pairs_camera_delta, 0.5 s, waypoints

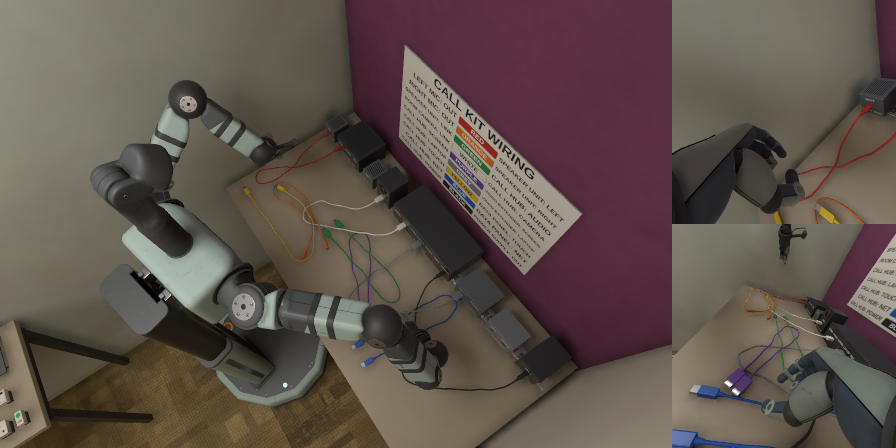R 159 312 1294, -38 41 83, -11 -91 40, 16, tips 12 19 105, 13 59 105, 6 36 62, -8 34 56. L -194 -240 1461, 27 31 91, 47 78 -40, 10, tips 14 -23 91, 15 -55 92, 6 -37 62, -9 -34 55. Base. Camera 1411, -9 -42 -91

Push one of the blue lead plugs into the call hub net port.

R: position x=-31 y=+77 z=+7 rotation rx=-3.1 ry=-11.0 rz=-21.1 grip=+1 thumb thumb_x=+0 thumb_y=+0 thumb_z=+0 index index_x=+0 index_y=+0 index_z=+0 middle middle_x=+0 middle_y=+0 middle_z=-1 ring ring_x=+0 ring_y=+0 ring_z=+0 | L: position x=+0 y=+0 z=+0 grip=+1 thumb thumb_x=+0 thumb_y=+0 thumb_z=+0 index index_x=+0 index_y=+0 index_z=+0 middle middle_x=+0 middle_y=+0 middle_z=-1 ring ring_x=+0 ring_y=+0 ring_z=+0 | base forward=+0 left=+0 turn_left=+0.0
